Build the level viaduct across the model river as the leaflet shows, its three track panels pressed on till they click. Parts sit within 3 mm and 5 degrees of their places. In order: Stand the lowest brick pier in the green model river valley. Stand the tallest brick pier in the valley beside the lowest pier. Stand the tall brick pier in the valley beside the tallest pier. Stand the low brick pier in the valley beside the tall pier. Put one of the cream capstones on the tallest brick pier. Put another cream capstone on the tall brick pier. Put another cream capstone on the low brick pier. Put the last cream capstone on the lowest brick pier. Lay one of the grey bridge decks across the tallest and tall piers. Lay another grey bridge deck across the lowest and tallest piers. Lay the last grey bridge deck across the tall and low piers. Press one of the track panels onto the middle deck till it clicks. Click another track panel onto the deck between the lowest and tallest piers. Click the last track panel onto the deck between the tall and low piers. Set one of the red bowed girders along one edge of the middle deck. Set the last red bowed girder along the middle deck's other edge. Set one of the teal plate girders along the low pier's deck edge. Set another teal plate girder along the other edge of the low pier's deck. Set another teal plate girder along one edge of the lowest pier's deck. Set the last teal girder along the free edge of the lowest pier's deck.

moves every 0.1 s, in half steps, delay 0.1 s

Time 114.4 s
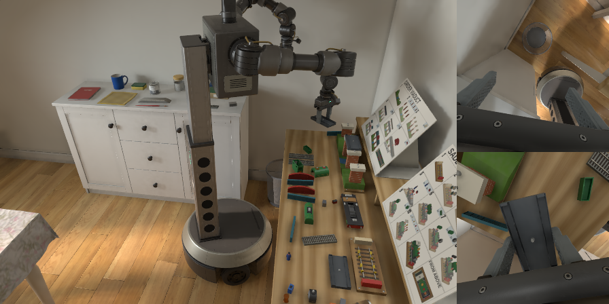C533 R622696623500600500409500458057e613603569 L587665747500600500519500402110e538561762

R567474441500566500500e507466456
R567476439500566500500e506470458
R562480444500562500500
R544488458500548498500
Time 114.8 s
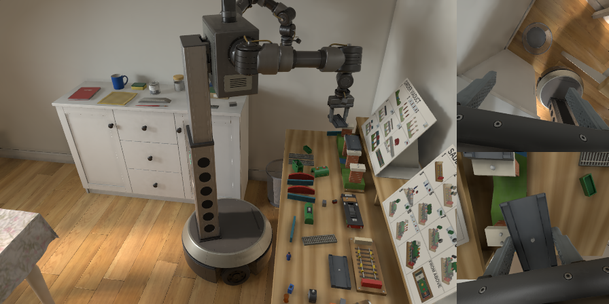C533 R636691611499600500400499505057e614598560 L587665747500600500519500402110e538561762

R527492474500530498500
R514496487500514500500
R504498497500504500500
hold
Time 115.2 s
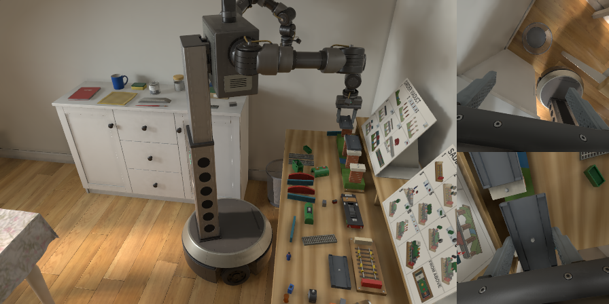C533 R640690607500600500402500519057e614598557 L587665747500600500519500402110e538561762

hold
R505500493
R511502485
R521506473
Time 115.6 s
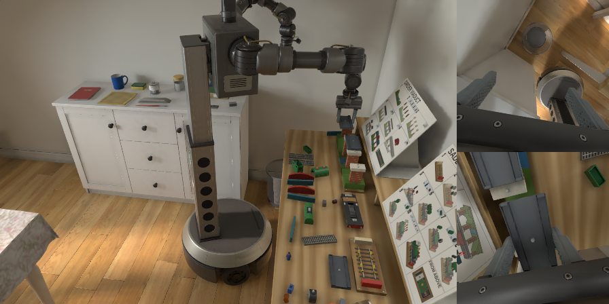C533 R641691607500600500402500519057e614598557 L587665747500600500519500402110e538561762

R524508468
R519512476
R510516490
R504516497
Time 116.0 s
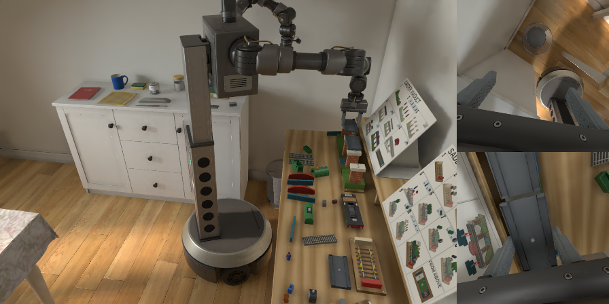C533 R645693601500600500402500519057e614599555 L587665747500600500519500402110e538561762

R500514500
R498512498
R499510496
R499510496
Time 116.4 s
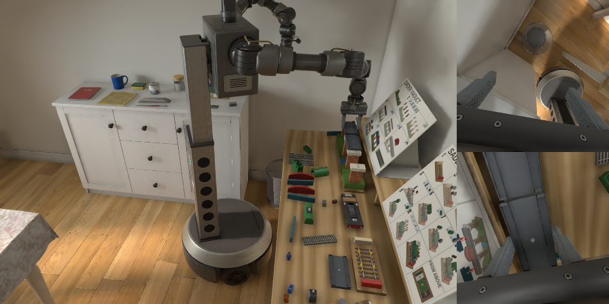C533 R645696601500600500402500519057e614601555 L587665747500600500519500402110e538561762

R500510498
R500508500
R500508502
hold
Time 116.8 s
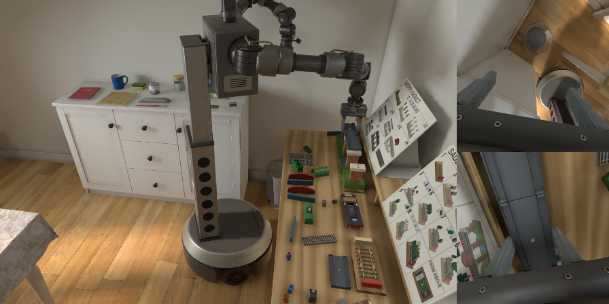C533 R645698601500600500402500519057e614602555 L587665747500600500519500402110e538561762

R500504500500500500500
R500504500
hold
R500504500500502500510
R500502500
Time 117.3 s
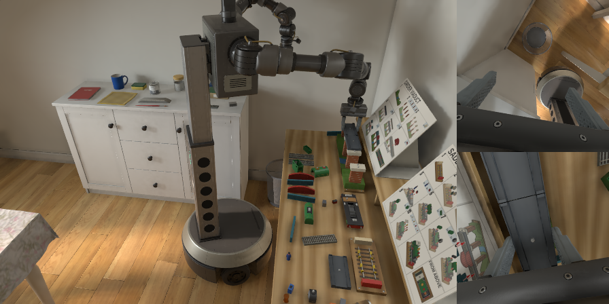C533 R645698601500600500402500519057e614603556 L587665747500600500519500402110e538561762

hold
R500498500
hold
hold
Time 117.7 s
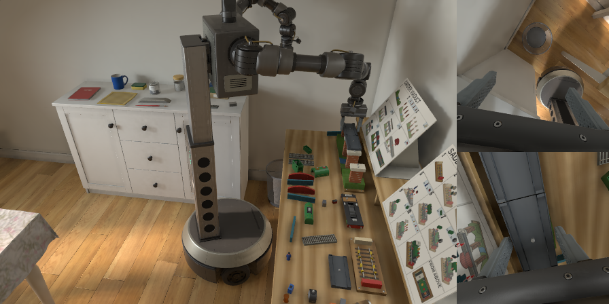C533 R645698601500600500402500520067e614603556 L587665747500600500519500402110e538561762

hold
hold
hold
R499484496
R496468489
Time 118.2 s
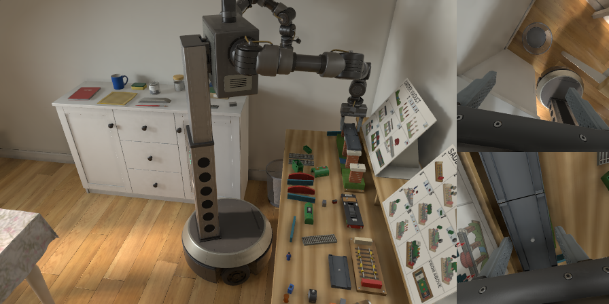C533 R645698601500600500402500520067e614603556 L587665747500600500519500402110e538561762

R487464458e499466447
R476472425
R469484402
R466498395
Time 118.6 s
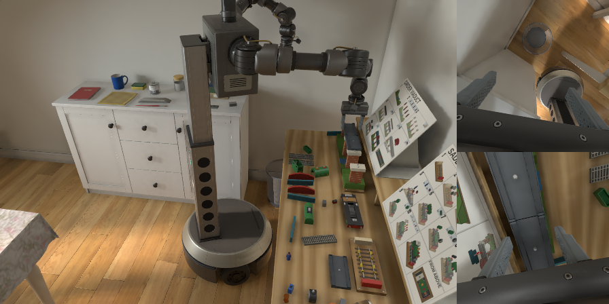C533 R641691590500600500402500520067e614597545 L587666747500600500519500402110e538561762

R465504393
R466504395
R466504395
R465504393e458494405
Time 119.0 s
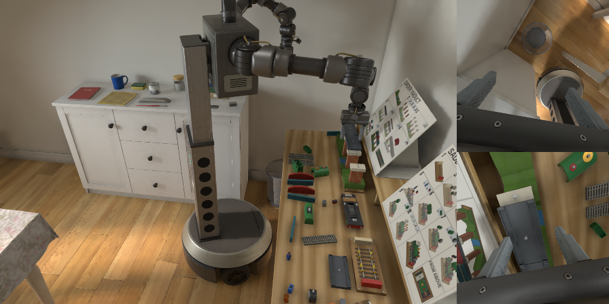C533 R633692565500600500402500520067e606597517 L587665747500600500519500402110e538561762

R463506391e450490406
R465504393
R465506393
R465508393500500500500
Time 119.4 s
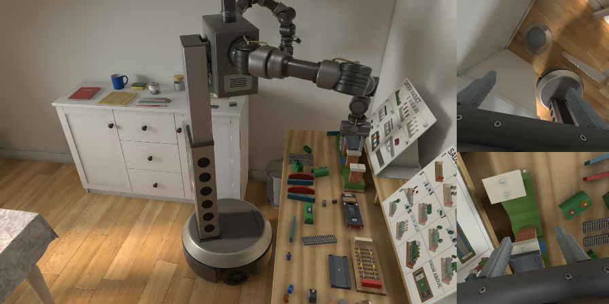C533 R627693544500600500402500520067e598595502 L587665747500600500519500402110e538561762

R466510395
R468518396
R470536404
R471554412
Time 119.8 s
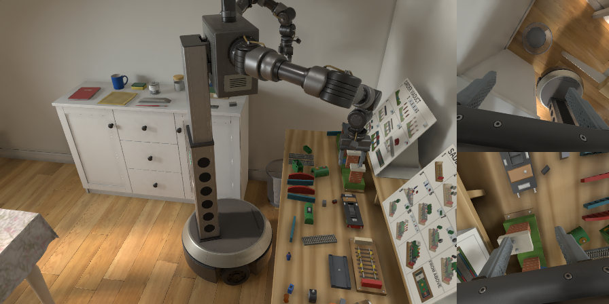C533 R619697519500600500402500520067e581597483 L587665747500600500519500402110e538561762

R475568419e464522473
R477568429e474520481
R483554446
R489534466
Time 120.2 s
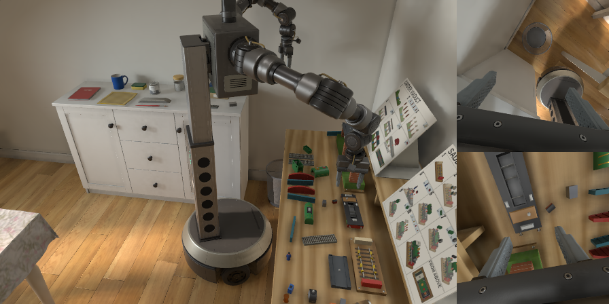C533 R614711504500600500402500520067e575602479 L587665747500600500519500402110e538561762

R494516483
hold
hold
hold
hold
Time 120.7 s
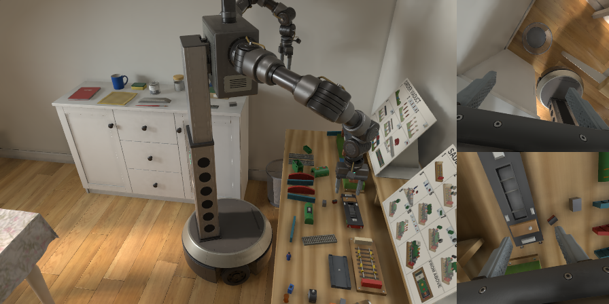C533 R614713502500600500402500520067e574603479 L587665747500600500519500402110e538561762

B500500499
B500500489
B500500472
R497502496 L502500498 B500500459
L503498493 B500500458
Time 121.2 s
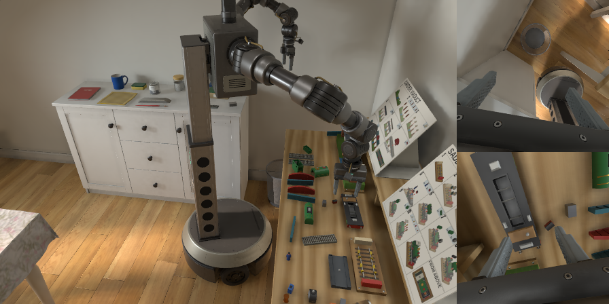C533 R609713498500600500403500523067e569603475 L592666744500600500515500401110e543561760

B500500469
R500498502 B500500486
R501496506 L496502509
hold
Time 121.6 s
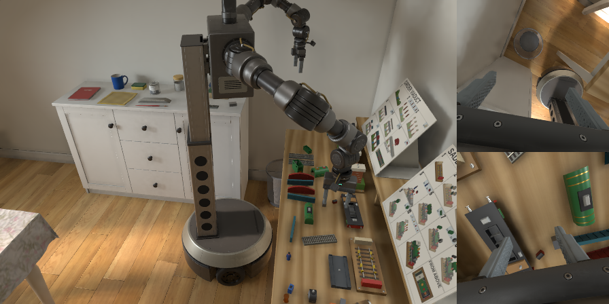C533 R597714486500600500405500532067e555603469 L604665732500600500506500400110e556561754

R501498504
hold
hold
hold
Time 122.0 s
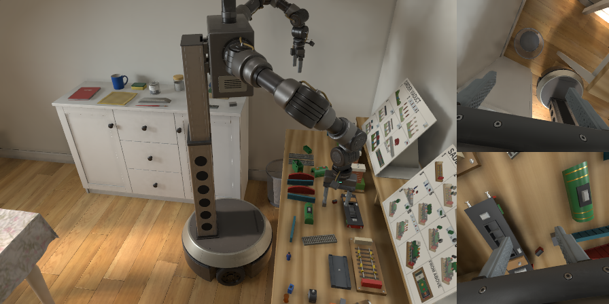C533 R598713488500600500405500532067e556603469 L603666734500600500506500400110e556561754

L500500500
hold
hold
R499500496
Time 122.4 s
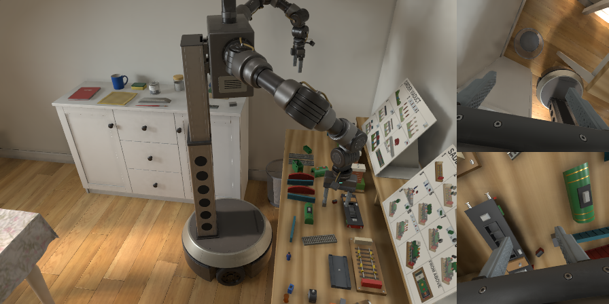C533 R598713488500600500405500532067e556603469 L603665733500600500506500400110e556561754

R496502482
R492502463500498500500
R484500434500496500500
R479500408500494500500
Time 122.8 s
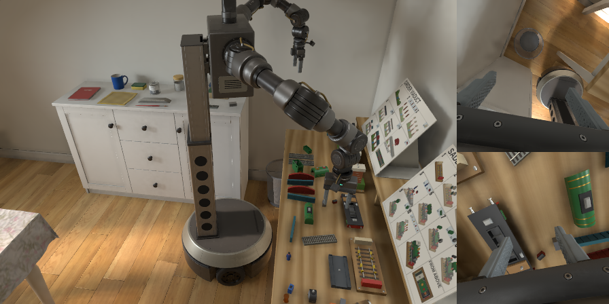C533 R597713484500600500405500532067e554603468 L603665733500600500506500400110e556561754

R476502393500492500500
R474504387500492500500
R476502386500494500500
R477502390500494500500
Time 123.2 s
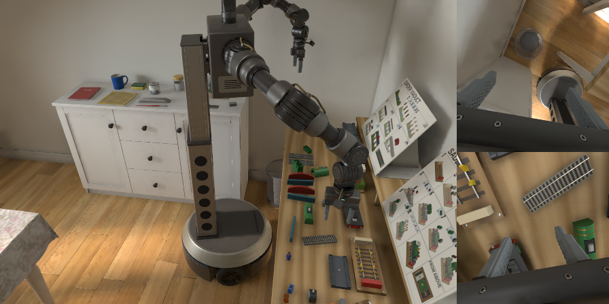C533 R593714462500600500404500526067e547602465 L603665733500600500506500400110e556561754

R477502388500494498500
R477500390500492498500
R476502393498492500500
R479502398498494500500
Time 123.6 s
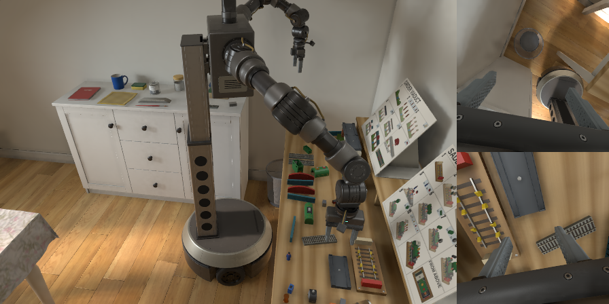C533 R588714439500600501402500522067e546605465 L603665733500600500506500400110e556561754

R484502422498496500500
R489500447
R495500475
hold
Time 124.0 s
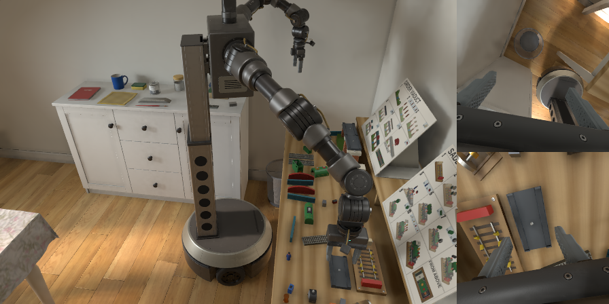C533 R584715421500600500402500518067e552613469 L603665733500600500506500400110e556561754

hold
hold
R500500500500500500497
R502504502
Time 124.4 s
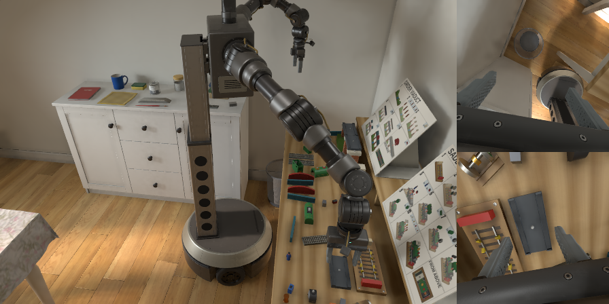C533 R584715421500600500402500518067e552613469 L603665733500600500506500400110e556561754

R500514502
R500526502
R500540500
R500548498
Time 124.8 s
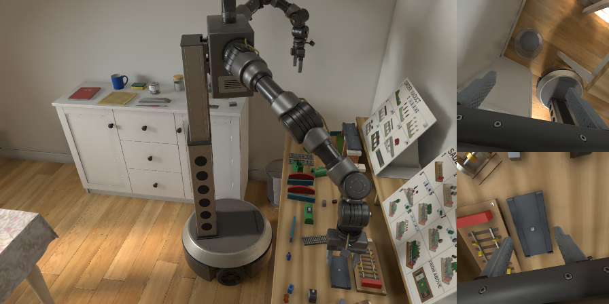C533 R584720421500600500402500518064e554618471 L603665733500600500506500400110e556561754

R500544498
R500528500
R500512500
R500504500
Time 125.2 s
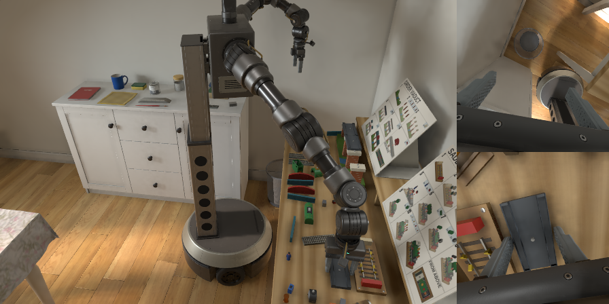C533 R584726421500600500402500518064e556627475 L603665733500600500506500400110e556561754

hold
R500500500500500498460
R500500500500500498460
R500498500500500500460
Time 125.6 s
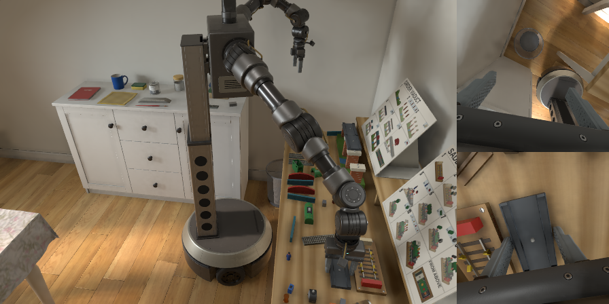C533 R584727421501600500402501518058e555627475 L603665733500600500506500400110e556561754

R500498500500500500490
R500500500500500500490
R500500500500500500490
hold
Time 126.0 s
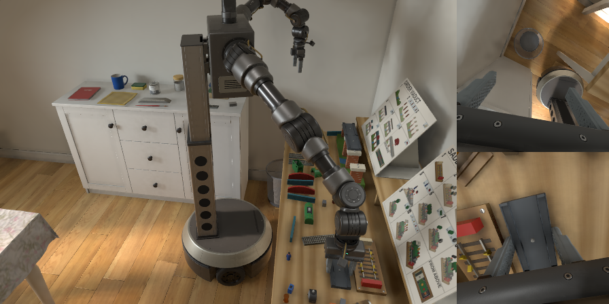C533 R584727421500600500402500518057e555627475 L603665733500600500506500400110e556561754

hold
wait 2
R500484500
R500464502
R502438510
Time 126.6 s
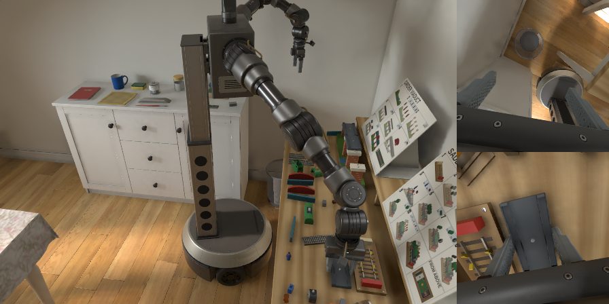C533 R584725421500600500402500518057e555625474 L603665733500600500506500400110e556561754

R507422525
R516430556
R526450585
R533468597
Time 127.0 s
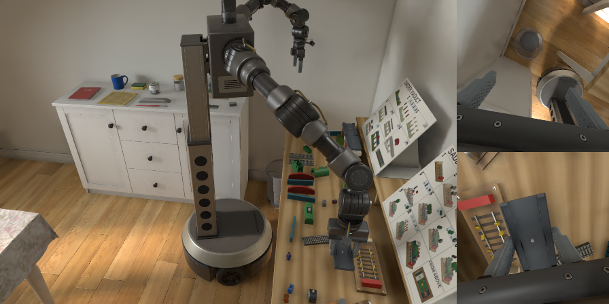C533 R586711429501600500402501518057e548607466 L603665733500600500506500400110e556561754

R535478599
R535482601
R534482603
R533482601
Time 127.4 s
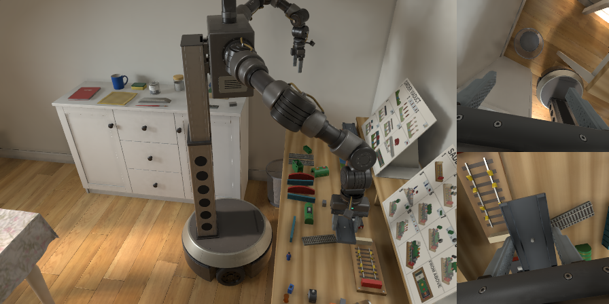C533 R594706450501600499402501518057e544601463 L603665733500600500506500400110e556561754

R533482601
R533480601
R535480601
R535482599e549496520
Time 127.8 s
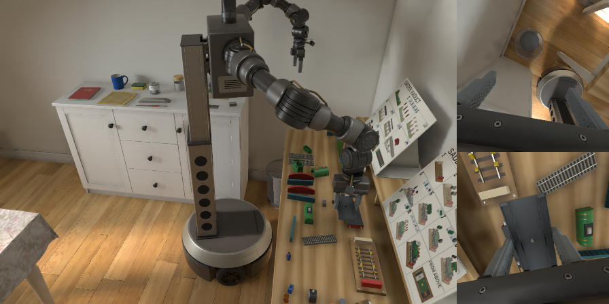C533 R601702472501600500402501518057e548600465 L603665733500600500506500400110e556561754

R533482599e552494524
R533480599e553496528
R533482601500502502500e556498533
R533484601
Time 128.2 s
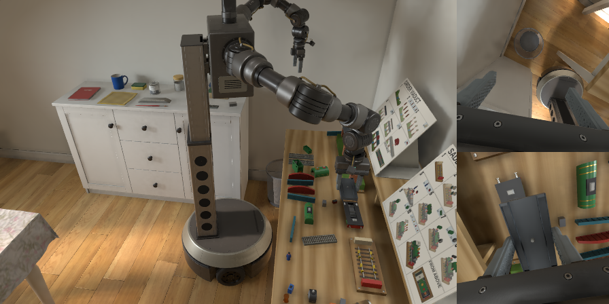C533 R608698493500600500402500519057e558600470 L603665733500600500506500400110e556561754

R535482601
R533480599
R533480597
R533482597
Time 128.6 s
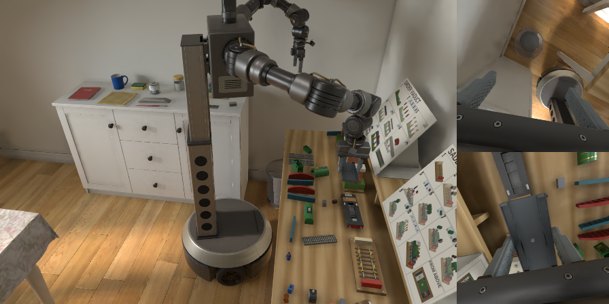C533 R615694514500600500402500519057e571600479 L603665733500600500506500400110e556561754

R531482590e557492556
R523486571
R515492544
R506496521
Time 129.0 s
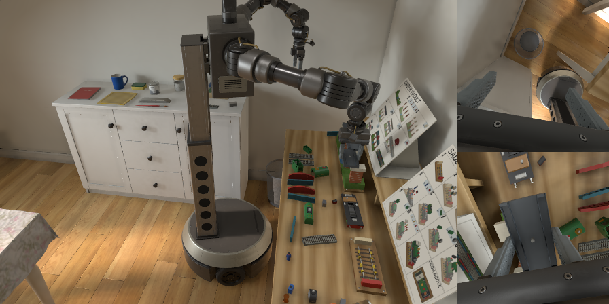C533 R621691531500600500402500519057e583599490 L603666734500600500506500400110e556561754

hold
hold
hold
R510500508
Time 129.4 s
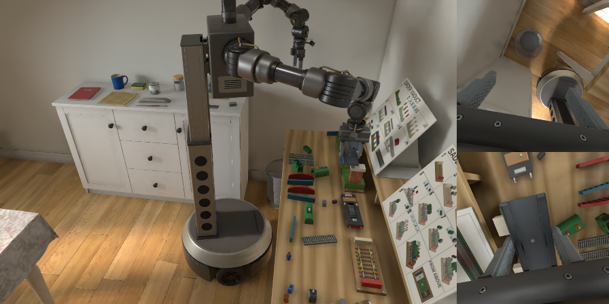C533 R622691533500600500402500519057e584599492 L603665733500600500506500400110e556561754

R524500519
R544500534
R556504542
R543512532500500498500
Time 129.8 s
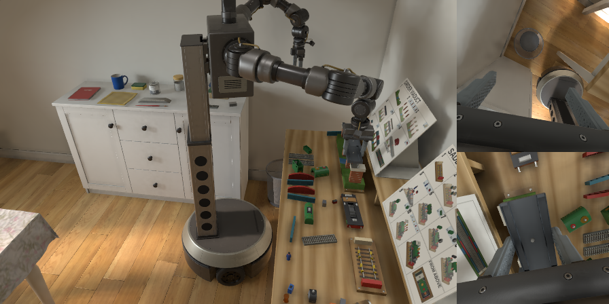C533 R628691538499600500402499519057e588599497 L603665733500600500506500400110e556561754

R522520518
R507520505
R502516500
R500514500
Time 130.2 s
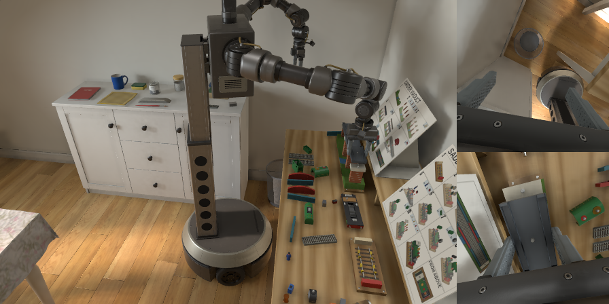C533 R633695541500600500402500519057e592602503 L603665733500600500506500400110e556561754

R500510502
R500508502
R500508500
R498510498
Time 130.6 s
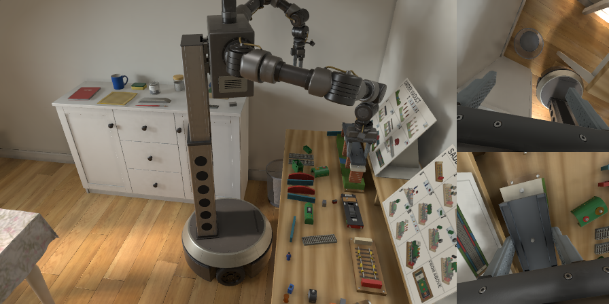C533 R633697542500600500402500519057e593603504 L603665733500600500506500400110e556561754

R498508498
R500506500
R500504500
hold
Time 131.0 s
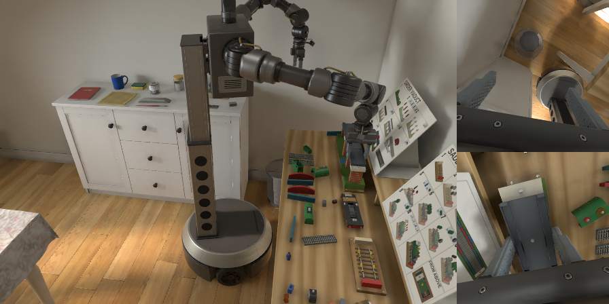C533 R633698542500600500402500519057e593604504 L603665733500600500506500400110e556561754

hold
R500504500500500500510
R500502500
hold
R500498500
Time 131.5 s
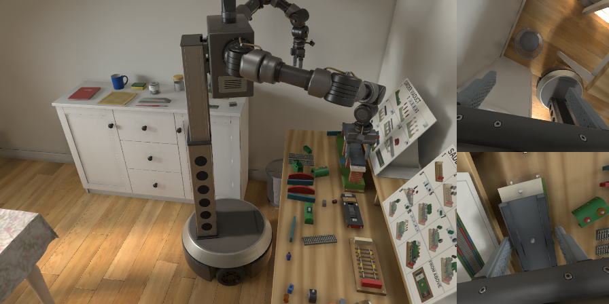C533 R633698541500600500402500519067e592604504 L603665733500600500506500400110e556561754

hold
hold
hold
hold
R500486500
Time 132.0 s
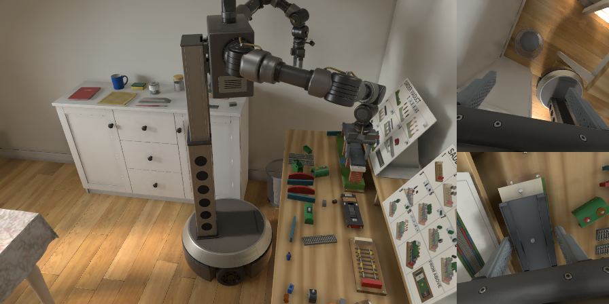C533 R633698542500600500402500519067e592604504 L603665733500600500506500400110e556561754

R496468501500498500476
R486452509500492500500e498466490
R473446520500480500500e501452494
R456464532500460502500e504456499
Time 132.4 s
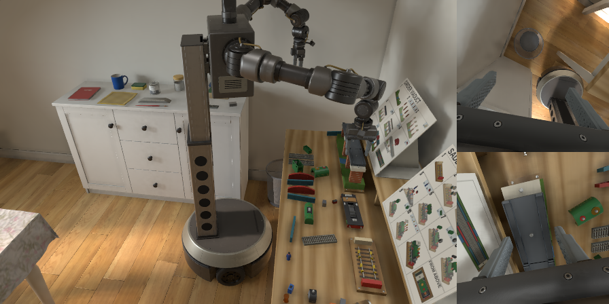C533 R631691543501600500401501515053e592598502 L603665733500600500506500400110e556561754

R442486543500442502500e503472504
R433506549500434500500
R429512552500432500500
R427526550500432502500
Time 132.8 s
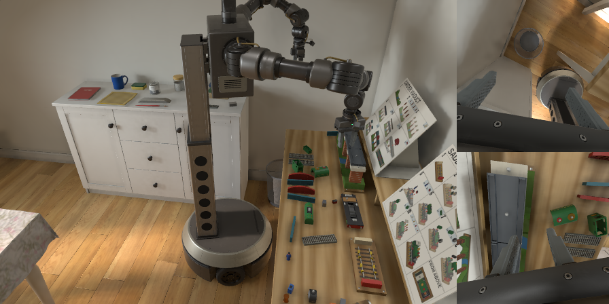C533 R621688551501600500402501479043e593594503 L603665733500600500506500400110e556561754

R431538549500432502500
R429548550500432500500
R429552552500432500500
R429556552500432500500e520538549
